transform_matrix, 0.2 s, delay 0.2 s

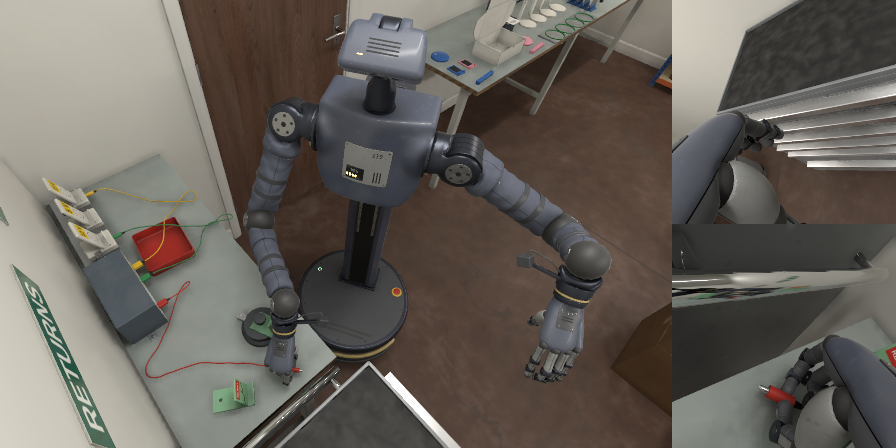R 558 -52 13, -1 13 -99, 100 8 0, 0, tips 17 37 105, 19 56 107, 6 45 62, -9 42 55, -22 42 50. L 432 457 322, 0 0 -100, -100 0 0, 96, tips 15 12 123, 21 -106 124, 4 -106 125, -13 -107 122, -28 -104 102. Base. Camera 839 125 1107, -59 -16 -79, -31 95 4
right matrix: -0.081 0.997 -0.013 0.558 0.988 0.082 0.131 -0.052 0.131 -0.002 -0.991 0.013; gripper: 0.000; thumb: 0.017 0.037 0.105; index: 0.019 0.056 0.107; middle: 0.006 0.045 0.062; ring: -0.009 0.042 0.055; little: -0.022 0.042 0.050
left matrix: 0.000 -1.000 -0.001 0.432 -1.000 0.000 -0.001 0.457 0.001 0.001 -1.000 0.322; gripper: 0.096; thumb: 0.015 0.012 0.123; index: 0.021 -0.106 0.124; middle: 0.004 -0.106 0.125; ring: -0.013 -0.107 0.122; little: -0.028 -0.104 0.102
base: 0.000 0.000 0.000

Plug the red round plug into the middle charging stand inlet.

right matrix: -0.068 0.998 -0.012 0.564 0.989 0.068 0.130 -0.077 0.131 -0.003 -0.991 0.074; thumb: 0.019 0.048 0.099; index: 0.022 0.042 0.098; middle: 0.006 0.046 0.061; ring: -0.010 0.043 0.055; little: -0.022 0.043 0.050
left matrix: 0.000 -1.000 -0.001 0.432 -1.000 0.000 0.000 0.456 0.000 0.001 -1.000 0.322
base: 0.000 0.000 0.001
